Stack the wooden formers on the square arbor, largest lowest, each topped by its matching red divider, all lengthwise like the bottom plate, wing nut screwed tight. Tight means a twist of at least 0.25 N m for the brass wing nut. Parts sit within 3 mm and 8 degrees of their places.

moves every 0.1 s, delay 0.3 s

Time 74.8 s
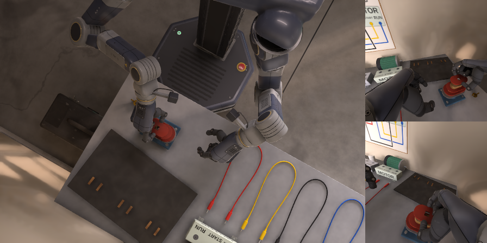C584 R481825278535591480451500413023t517521607i517573608m506545564r490542557l478542552e423818355 L517811267451582529549498587025t515481624i515425626m507456574r490460566l478461560e571837308

hold
hold
hold
R500500501
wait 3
R500505501499499500500
R500511502497499500500
R500511502
R500509502498500500500
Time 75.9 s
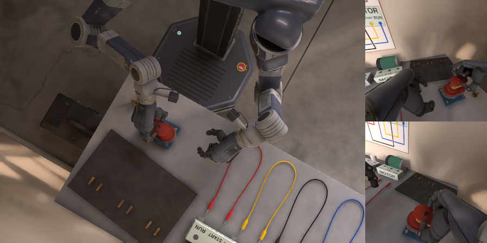C584 R481826278536591480452500413023t517521607i517573608m506545564r490542557l478542552e423819356 L517811267451582529549498587025t515481624i515425626m507456574r490460566l478461560e571837308

R500508501
R500506501
R500503501
hold
Rt499505498i501494498
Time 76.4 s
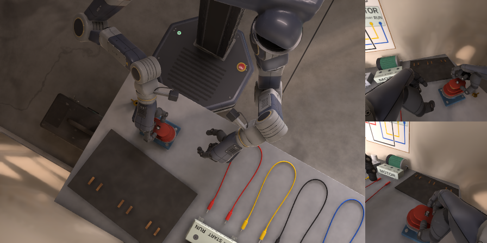C584 R481831278536591477452497412023t517521607i517573608m506545564r490542557l478542552e424823361 L517811267451582529549498587025t515481624i515425626m507456574r490460566l478461560e571837308

Rt499506498i501493498m500500499
Rr500501499
Rt501504502i500496504m500501500
Rt500497511i498509514m500500503r500500501
Rt498483517i497527516m500500506r500498503l500500501
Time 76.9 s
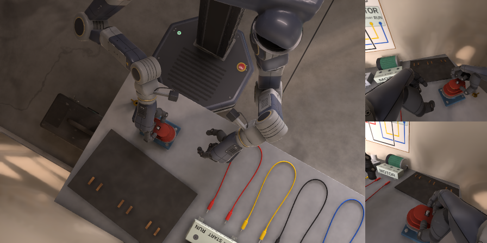C584 R481831278536591477452497412023t516521607i517573608m506545563r490542557l478542552e424823361 L517811267451582529549498587025t515481624i515425626m507456574r490460566l478461560e571837308

Rt496473514i498532510m500497508r500498507l500499503
Rt499473506i501522502m500499508r500499504l501498506
Rt502482500l500499504
Rt501491499i501502500r500500502
Rl500500502
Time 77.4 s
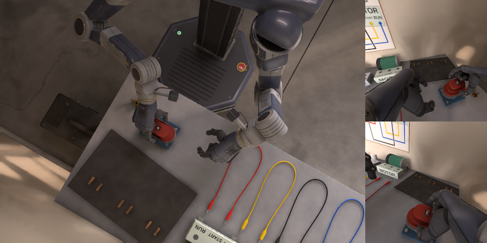C584 R481832278536591477452497412056t514501624i514601624m506543570r490541561l478541553e425823361 L517812267451582529549498587025t515481624i515425626m507456574r490460566l478461560e571837308

hold
R499498501500499500500t500509501i500496501r500499503l501499503
R496489502500495500500t500512501i500488501
R493479504500490500500t500513501i500488501e485487499
R489470506500486501500t500511500i500491500e480481499
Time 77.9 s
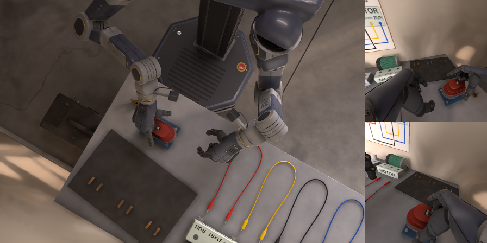C584 R481831278536591478452497412069t515489623i515604624m506544574r490541564l478540559e424823361 L517811267451582529549498587025t515481624i515425626m507456574r490460566l478461560e571837308

R487467508500483501500t500506500e479479501
R486472510500482501500t500504500i500496500e480482507
R486480513500482500500t500505500i500495500l500500499e483487512
R486491515500482500500t500501500i500498500
R487500516500482501500t500505500i500497500
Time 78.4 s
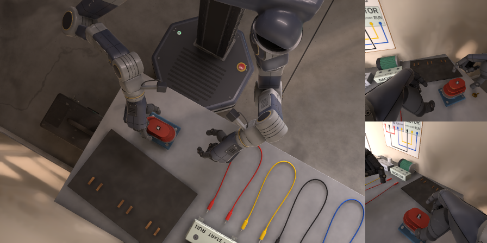C584 R475818282539591488477497403047t515505624i515590626m506544574r490540566l479539560e415814362 L517811267451582529549498587025t515481624i515425626m507456574r490460566l478461560e571837309

R489507515501482501500t500499500i499500500
R490512513501482501500
R491516511500482501500i500501500l500500501
R493518510500482501500
R494519509500482501500
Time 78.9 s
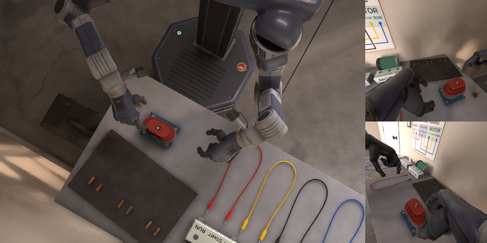C584 R468818290539592502511497401042t515508624i515587626m506544574r490540566l479539559e411814372 L517811267451582529549498587025t515481624i515425626m507456574r490460566l478461560e571837308

R493520509500482501500e500501506
R494521509500482501500
R494521508500482501500
R494522508500482501500
R494522508500482501500
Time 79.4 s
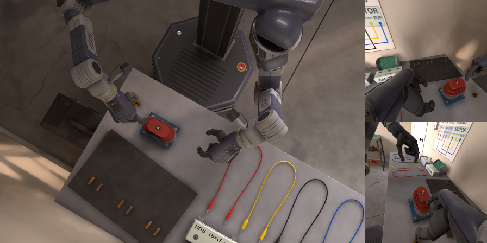C584 R464829295535592515543498410044t515507624i515587626m506544574r490540566l479539560e412816377 L517811267451582529549498587025t515481624i515425626m507456574r490460566l478461560e571837308

R495521509501481501500
R495520510501482501500
R494519509500483501500
R494517509500485501500
R496512507500489501500e497495495
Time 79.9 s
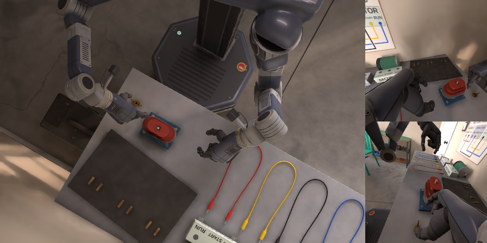C584 R461841300527593526571499430044t515507624i515587626m506544574r490540566l479539560e413816375 L517811267451582529549498587025t515481624i515425626m507456574r490460566l478461560e571837308

R497506505500493501500
R499502503
hold
hold
hold
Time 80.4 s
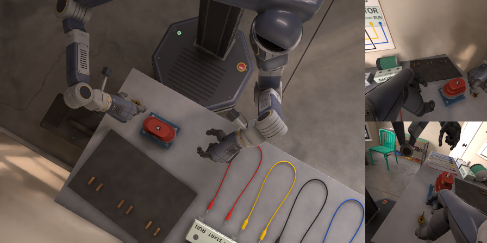C584 R458847303521593531583500444044t515507624i515587626m506544574r490540566l479539560e412815373 L517811267451582529549498587025t515481624i515425626m507456574r490460566l478461560e571837309

hold
R500505500t500505500i500496500
R500511501
R501512501500499500500i500496500
R501510501t500504500i500496500
R501508501i500496500
R500506501t500503500i500496500
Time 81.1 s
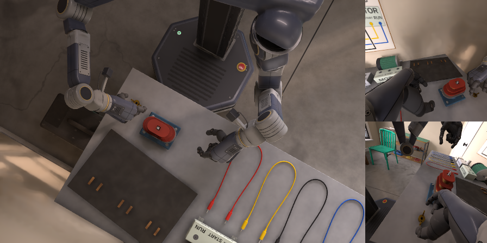C584 R458850303521593531583500444038t515510624i515584626m506544574r490540566l479539560e413816374 L517811267451582529549498587025t515481624i515425626m507456574r490460566l478461560e571837309

R500504501t500503500i500495500
R500503500t500504500i500495500
Rt500504500i500495500
Rt500504500i500494500
Rt500504500i500494500
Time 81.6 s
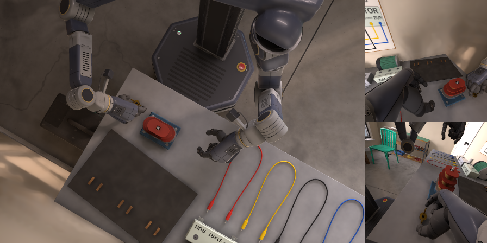C584 R458854303520593531583500445031t515515624i515578626m506544574r490540566l479539560e414818374 L517811267451582529549498587025t515481624i515425626m507456574r490460566l478461560e571837309

Rt500501500i500498500
Rt500505499i500494498m500500499r500500499l500500499
R500498501t501510499i501490498m500500497r500500497l501500497
R500487501500502500500t501512498i501488497
R501473501500504500500m500500497r500500497
R503465499500506500500t500513498i501488498m500500497r500500497l501500497
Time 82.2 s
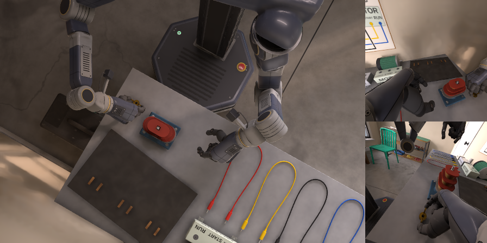C584 R458854303520593531583500445026t515517624i515573625m507544573r490540566l478539560e414818374 L517811267451582529549498587025t515481624i515425626m507456574r490460566l478461560e571837309

R506462495500508500500m500500497r500500497e491487494
R513460486500511500500m500500497r500500497e491485486
R520461478500514500500t501512498i502488498m500500497r500500497l500500498e495485478
R526463472500515500500e498484473
R528465470499516500500m500500497r500501497l500501498e500483470
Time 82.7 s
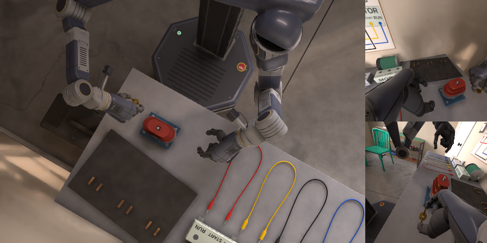C584 R460838301524593528577500436024t515518624i515572625m507544568r491540561l479539555e410812371 L517811267451582529549498587025t515481624i515425626m507456574r490460566l478461560e571837309

R529474468499516500500e503485470
R529483469500516499500e506488471
R522492477500512499500m500501498r499501499l500501499
R513498486499507500500
R506500494499503500500
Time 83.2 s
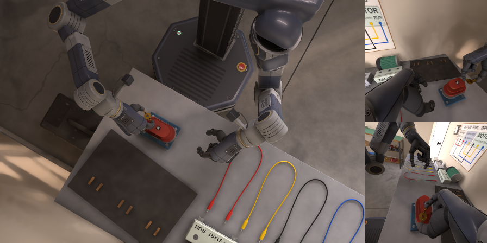C584 R476820282531593520553501415024t515518624i515572626m507544564r491541557l479540552e411804355 L517811267451582529549498587025t515481624i515425626m507456574r490460566l478461560e571837309

Rr500502499l500501499
hold
hold
R500500501
hold
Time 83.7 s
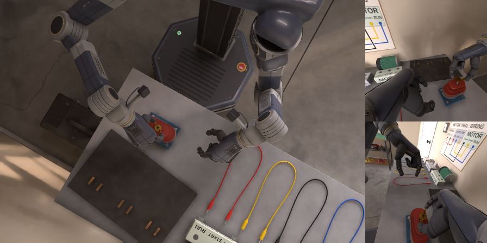C584 R480820278532593517547500412025t515518624i515572626m507545563r490542556l478541551e412803352 L517811267451582529549498587025t515481624i515425626m507456574r490460566l478461560e571837309

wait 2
R500502502
R500504503
R500505503
R500505502
R500504501
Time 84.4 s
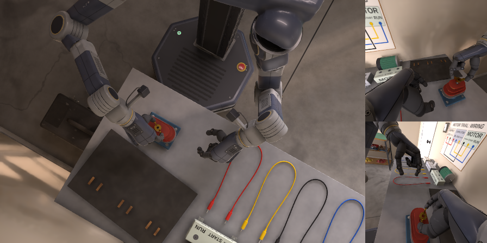C584 R479821278532593517547500412025t515518624i515572626m507545563r490543556l478542551e412804353 L517811267451582529549498587025t515481624i515425626m507456574r490460566l478461560e571837309

R500504501
hold
hold
hold
hold
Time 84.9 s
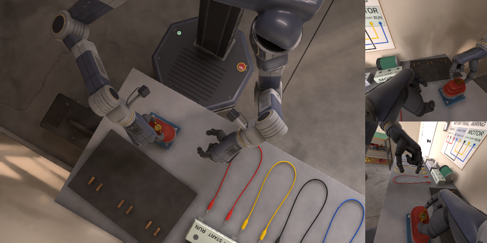C584 R479823278532593517547500412025t515518624i515572626m507545563r490543556l478542551e413805354 L517811267451582529549498587025t515481624i515425626m507456574r490460566l478461560e571837309

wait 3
R501499502500500498500t501506499i500494499
R502499504501500496500t500499500i500499500
R506499510502500496500t500498500i500501500
R509499516503500497500t501497500i501502500
R504500517502500497500t501496500i501503500
R497500512502500497500t500494500i500509500m500499505r500499502l500499501
R488499500501499498500t500495500i500507500m500498507r500498506l501498505e497497503
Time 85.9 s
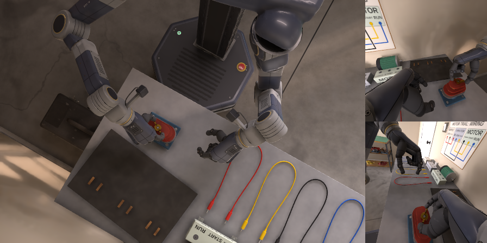C584 R481823281537591519547500412027t514518624i515574626m507545563r490543556l478542551e413808356 L517812267451582529549498587025t515481624i515425626m507456574r490460566l478461560e571837309

R482499489501497499500t500497500m500499509r500499505l500499504e497492496
R479500490500497500500r500499503l500499503e497494497
R478500498500497500500m500501504r500498503l501498503e496497503
R480500508500497500500m500500502r500498504l501498503
R484499515500498500500i498498499m500500502r500499503
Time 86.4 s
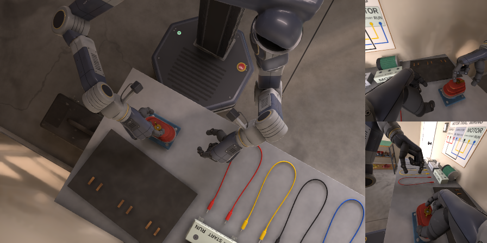C584 R477823282539589523550500413036t514511624i516582626m507543571r490541561l478540555e412807357 L517811267451582529549498587025t515481624i515425626m507456574r490460566l478461560e571837309

R493499520500497500500r500500502
R501500521500497500500i499494499l500501501
R510500518500497501500r500501501
R516500513500497501500i501493500r500501501
R520500505500496500500i502494501l500500501
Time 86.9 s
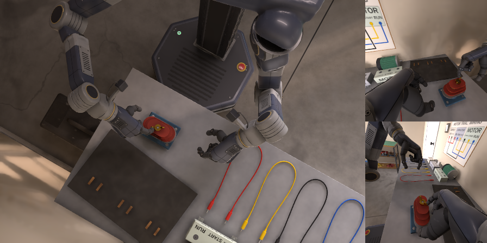C584 R469823287539589525554500416039t515511624i513587625m507543574r490539565l479538558e410809364 L517811267451582529549498587025t515481624i515425626m507456574r490460566l478461560e571837309

R521500497500496499500i502497501
R518499489500496500500i502500501e503493481
R512499483500497500500i501503501e503490479
R503500480500497500500i501506501
R494501480500497500500i500508500
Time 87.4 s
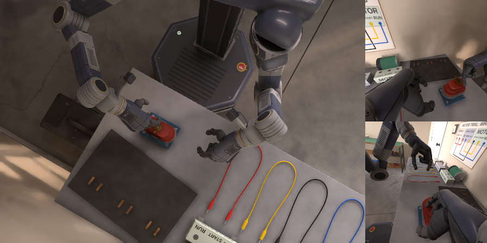C584 R478823290537589527559500419033t515511624i515576625m507543574r490540566l479539559e412809359 L517811267451582529549498587025t515481624i515425626m507456574r490460566l478461560e571837309

R487500484500497500500i500508500
R482500490500498500500i499507499
R479500499500498500500
R479500507500498500500i498502500
R484499514500497500500i498499500
